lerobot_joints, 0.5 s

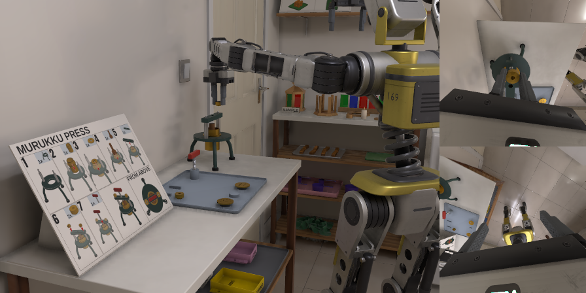R joints 152 5 -124 63 -26 103 -135, 402 -44 504, 0 0 -100, 0 -100 0, 110. L joints 100 38 -96 43 -84 95 135, 581 380 230, 0 -1 -100, -77 -64 1, 26. Torso joints 468. Base. Camera -1138 888 486, 93 -28 -23, -29 -96 0
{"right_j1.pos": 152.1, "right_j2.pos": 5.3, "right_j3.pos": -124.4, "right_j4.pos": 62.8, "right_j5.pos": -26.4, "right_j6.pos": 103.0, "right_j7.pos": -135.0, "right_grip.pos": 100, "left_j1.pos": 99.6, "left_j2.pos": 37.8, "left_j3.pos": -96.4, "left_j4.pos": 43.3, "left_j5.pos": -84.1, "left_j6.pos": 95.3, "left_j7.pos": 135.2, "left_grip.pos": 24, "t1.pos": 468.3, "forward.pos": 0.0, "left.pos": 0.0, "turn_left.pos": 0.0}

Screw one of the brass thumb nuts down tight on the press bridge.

{"right_j1.pos": 152.1, "right_j2.pos": 5.3, "right_j3.pos": -124.4, "right_j4.pos": 62.8, "right_j5.pos": -26.3, "right_j6.pos": 103.1, "right_j7.pos": -135.0, "right_grip.pos": 100, "left_j1.pos": 97.7, "left_j2.pos": 37.9, "left_j3.pos": -96.5, "left_j4.pos": 43.6, "left_j5.pos": -84.4, "left_j6.pos": 93.2, "left_j7.pos": 137.7, "left_grip.pos": 0, "t1.pos": 468.3, "forward.pos": 0.0, "left.pos": 0.0, "turn_left.pos": 0.0}
